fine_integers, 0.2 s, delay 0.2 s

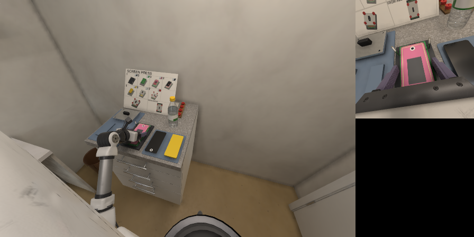R 575 484 33, 78 16 -60, 20 -98 0, 87. Base. Camera 245 39 554, 68 36 -64, 46 -89 0
57467,48400,3341,-27167,-2666,-13590,8673,0,0,0

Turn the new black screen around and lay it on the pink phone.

57514,48371,3919,-27198,-2539,-13606,8671,-7,0,-1
